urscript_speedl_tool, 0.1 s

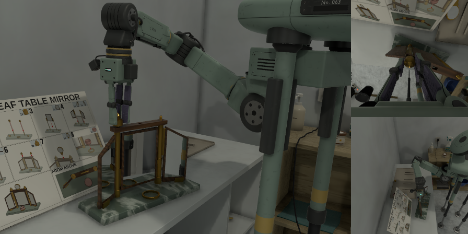R -139 191 878, 0 100 -1, 43 1 90, 25. Base. Camera 428, 1 21 98, 100 -5 0

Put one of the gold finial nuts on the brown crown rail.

speedl(in_tool([0.004, -0.002, 0.002, 0.01, 0.02, 2.12]), a=5)
rq_move(224)
set_base([0.000, 0.000, 0.00])
